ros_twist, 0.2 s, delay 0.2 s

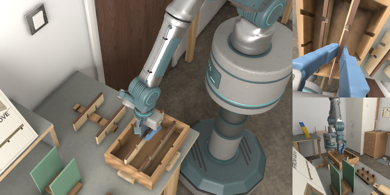R 504 269 82, 0 -1 -100, 73 -68 1, 8. Base. Camera 622 953 1151, -11 -62 -78, -98 18 0

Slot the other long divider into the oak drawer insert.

twist: {linear: {x: -0.001, y: -0.005, z: -0.048}, angular: {x: 0.00, y: 0.00, z: 0.00}}
gripper: {position: 0.000}
cmd_vel: {linear: {x: 0.000, y: 0.000}, angular: {z: 0.00}}
